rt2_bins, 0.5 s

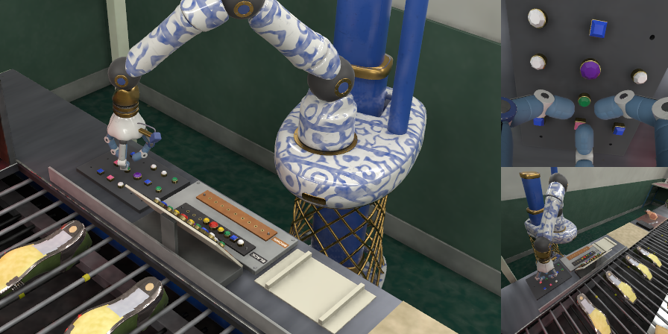R 328 -415 31, -2 -7 -100, 77 -63 3, 22, tips 0 -19 132, 16 10 133, -16 9 133. Base. Camera 1563 471 1068, -75 -34 -57, -42 91 2

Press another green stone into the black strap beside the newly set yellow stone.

0 127 125 125 128 128 129 216 128 128 128 128 128 128 128 128 128 128 128 128
